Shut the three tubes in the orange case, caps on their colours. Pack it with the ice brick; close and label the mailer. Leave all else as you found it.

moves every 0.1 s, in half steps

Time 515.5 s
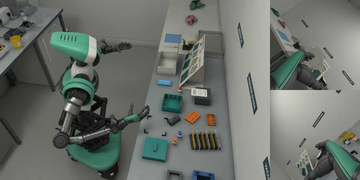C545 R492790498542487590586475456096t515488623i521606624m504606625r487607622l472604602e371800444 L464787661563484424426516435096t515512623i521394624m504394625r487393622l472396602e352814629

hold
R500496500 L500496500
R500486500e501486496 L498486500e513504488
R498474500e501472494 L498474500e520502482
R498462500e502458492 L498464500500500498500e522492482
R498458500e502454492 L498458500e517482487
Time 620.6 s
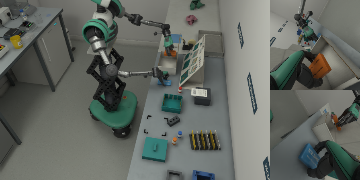C545 R544831599537593493521499598061t515509624i523585625m506584626r490540566l479539559e443771569 L561804665537593492520500598061t515490624i524415625m506414625r490457556l478459551e491767748

Ri501495500
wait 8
Rt500508500i500496500m500496499r500500499
Rt500517499i500492500m500492499r500500497l500500498
Rt501523497i500488500m500489498
Rt501520497r500500497l500500497 L500510500
Rt501520497i500486499m500486497r500500497 L500528500
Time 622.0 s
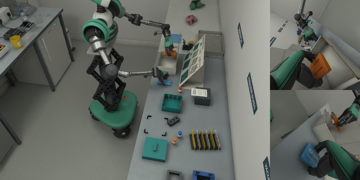C545 R544831598537593493521499598055t516514624i523585625m506584625r490540563l479539557e443771569 L561805665537593492520500598061t515490624i524415625m506414625r490457556l478459551e491767748

R499492496m500485497r500500497l501501498 L500544500
R499464496r500500497l501501498 L500550500
R500436498i500488499m499487497r500500497l500501498 L500550500
R500422500 L498548500
R498422502t500522496i499490499r500501497l500500498 L498546502
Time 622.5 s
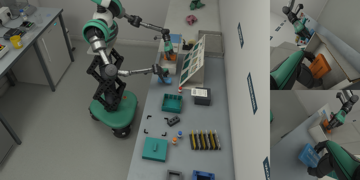C545 R544821598537593492522500598055t516513625i524583625m506582625r490540559l479541554e442768565 L561817665537593492521500598061t515490624i524415625m506414625r490457556l478459551e488771746

R498422502 L497546503
R498438502m500488498l500501498 L498548502500498500500t503477497i499512500
R500468500 L498550500
Rr499501499 L498538500
R500500500 L498520502
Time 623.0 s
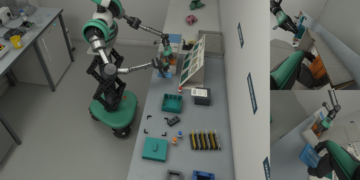C545 R544809598537593492522500598055t515513624i523583625m506582625r490541557l478542552e443765563 L560829665537593493520500598061t516490624i524414626m506415625r490457556l478459551e486774744

hold
Rr500502499l500500499 L500504502500500500500
hold
R496500507 Lt501483498i499509499m500508499
R481496539 Lt500494500i500503500m500503500
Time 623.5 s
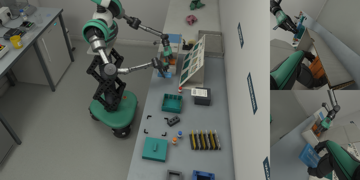C545 R543809599537593492522500598055t515513624i523583625m506582625r490543556l478542551e442765563 L560829665537593492520500598061t516490624i524414625m506414625r490457556l478459551e486774744

R463492576 L500496502t500501500i500499500m500499500
R458488601 L497458503t500501500i500498500
R465488607 L493412503t500501500i500498500m500498500
R492490607 L492382507498498502500t500502500i500498500m500498500
R521492601 L495384515495494503500t500506500i500496500m500495500r500501501l500501501
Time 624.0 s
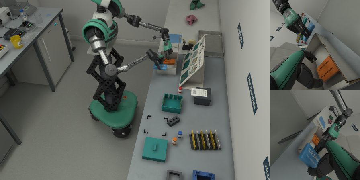C545 R537807624537593492522500598055t515513624i523583625m506582625r490543556l478542551e442769565 L559812666537593492519501598067t516493624i524411626m506412625r490457556l478459551e487771748

R555494589 L506398538488482510500t500505500m500497500r500500503l501503503
R577498578 L518418561478468516500i500499500r500501504l500502505
R590498568 L526440579473458521500t499501500r500501503
R587498562 L529456584471456522500r500503504
R555496540 L529462584469454522500r500502504l500499503
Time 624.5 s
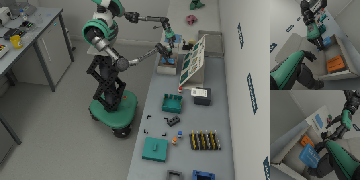C545 R556807642536593492521500598055t515513624i523583625m506582625r490543556l478542551e461769583 L564794682526595483487521597074t515498624i524409626m506409625r490460562l478461556e484767759

R521498515 L527464584469454520500r500502503
L527462584471456520500r500500502l501500502e470488545
L527462584471456520500t500499500r500500502l501500501
Rt502522496 L529464584471454522500l500500501
L527466584471454522500l500500501
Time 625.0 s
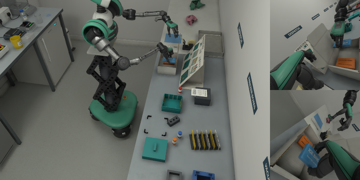C545 R557807643537593492521500598055t516513624i523583625m506582625r490543556l478542551e463768585 L571785703519593467445538575073t515497624i524409626m506409625r490460565l479460559e476765770

L525470575471456520500r500499501
L522474560471456520500
L517482536471456520500
L511490515471454520500
L508496500471454520500
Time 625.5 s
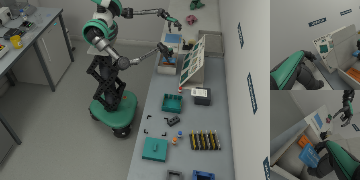C545 R557807643537593492521500598055t516513624i523583625m506582625r490543556l478542551e463768585 L576780713518585451415539536073t515497624i524410626m506409625r490460566l479460559e471763775

L507498495471456520500
L508500493471456522500
L506502489469454522500
L505502485469454522500
L503502484471454522500
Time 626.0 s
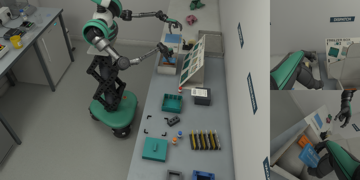C545 R557807643537593492521500598055t516513624i523583625m506582625r490543556l478542551e463768585 L578780710525575439404525491073t515497624i524410626m506409625r490460566l479460559e467768774

L503502484471456522500
L505502487471454520500
L505502487471454520500
L505502487471456520500
L502500490481472514500
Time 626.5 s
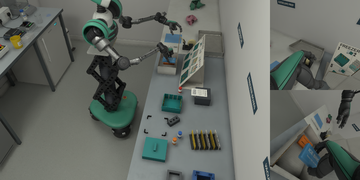C545 R557807643537593492521500598055t516513624i523583625m506582625r490543556l478542551e463768585 L580780706537565433412501452073t515497624i524410626m506409625r490460566l479460559e467779761

L501500496
hold
hold
hold
hold
L498498500
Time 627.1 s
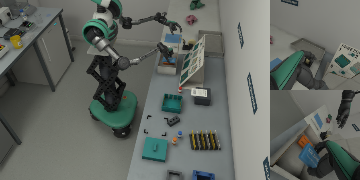C545 R557807643537593492521500598055t516513624i523583625m506582625r490543556l478542551e463768585 L580780706538564433413500450073t515497624i524410626m506409625r490460566l479460559e467781759

Rt500522496
L498498500
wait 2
R500516500
R498534500
R498546502
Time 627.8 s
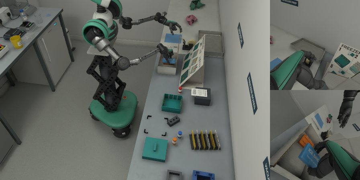C545 R557809643537593492521500598055t516513624i523583625m506582625r490543556l478542551e463769586 L579780706538564433413500450073t515497624i524410626m506409625r490460566l479460559e467781759

R498544502500498498500
R498544502
R498544500
R498544500500500498500
R498544500
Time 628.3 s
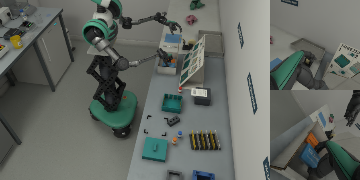C545 R557822643538592492520500598055t516513624i523583625m506582625r490543556l478542551e461772588 L579780706538564433413500450073t515497624i524410626m506409625r490460566l479460559e467781759

R498544502
R498542502
R500526502
hold
hold
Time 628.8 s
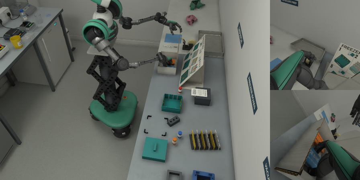C545 R557830643538592492520500598055t516513624i523583625m506582625r490543556l478542551e460774590 L579780706538564433413500450073t515497624i524410626m506409625r490460566l479460559e467781759

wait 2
Rt500517498i500492500m500491499
Rt500506500i500497500m500497500
Rt500499500i500501500m500501500
Rt500499500i500501500
Rt500499500i500502500m500502500
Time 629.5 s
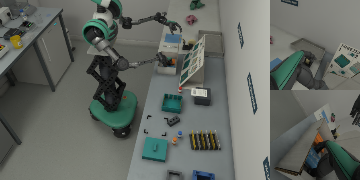C545 R557830643538592492520500598058t516511624i524584625m507584626r490543556l478542551e460774590 L579780706538564433413500450073t515497624i524410626m506409625r490460566l479460559e467781759

Rt500498500i500502500m500502500
Rt500494500i500505500m500505500r500499501l500499501
Ri500504500m500503500r500499502
Rt500497500i500501500r500498506l500499504
Rr500499504
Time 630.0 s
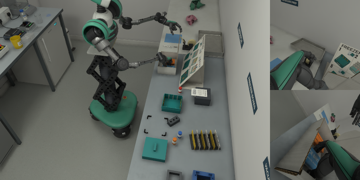C545 R557830643538592492520500598068t516505624i524588625m507588626r490541559l478540553e460774590 L579780706538564433413500450073t515497624i524410626m506409625r490460566l479460559e467781759

R498494500r500497504l501499506
R496464499r500499505
R494432501l501499504
R494410501r500501503
R491408502500498500500
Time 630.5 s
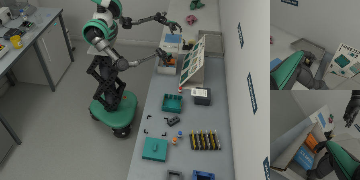C545 R556816643539592492520500598067t516505624i524588625m507588626r490540565l479539559e460772587 L579780706538564433413500450073t515497624i524410626m506409625r490460566l479460559e467781759

R492408500r500500501
R491416502
R496446501e507480485
R498478502
hold
